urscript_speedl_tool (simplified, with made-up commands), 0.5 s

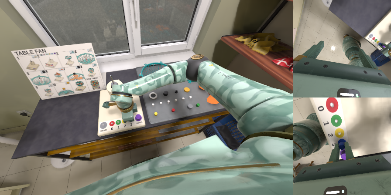R -89 494 215, 0 100 0, -22 0 98, 18. L -468 168 12, 1 100 0, 82 0 57, 110. Base. Head -18 55. Camera 555, 0 82 58, 100 0 0

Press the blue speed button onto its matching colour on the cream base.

right: speedl(in_tool([-0.001, -0.001, 0.048, 0.01, 0.00, 0.00]), a=5)
right: rq_move(254)
left: speedl(in_tool([0.000, 0.000, 0.000, 0.00, 0.00, 0.00]), a=5)
left: rq_move(0)
set_base([0.000, 0.000, 0.000])
set_head([0.00, 0.00])
